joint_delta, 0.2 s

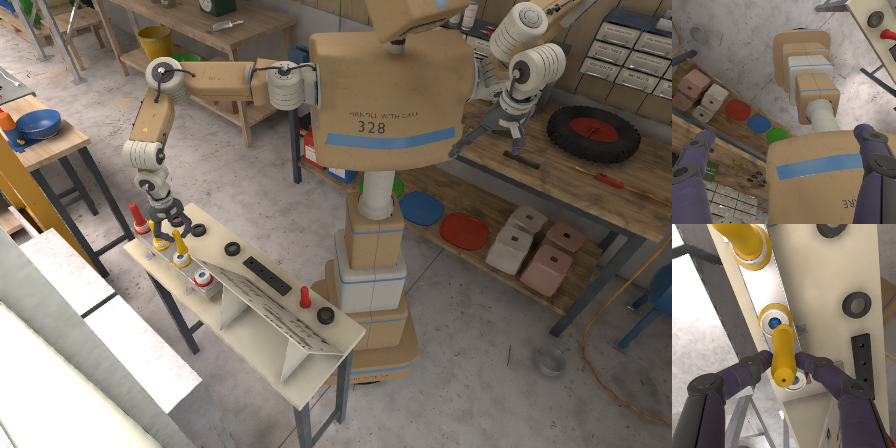R joints 72 102 -104 91 -58 3 -36, 143 -641 1048, 0 1 -100, -42 91 1, 17, tips 0 -17 145, 0 16 146. L joints 152 7 -126 93 -72 75 -109, 290 154 1422, -27 0 -96, 0 -100 0, 126, tips 0 75 146, 0 -74 147. Torso joints 742. Base. Camera 976 -275 1962, -67 9 -73, 11 99 2

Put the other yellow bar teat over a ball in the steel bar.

R484479475448539521478485t500507497i500489496 L501501500501500500500500 B500500500
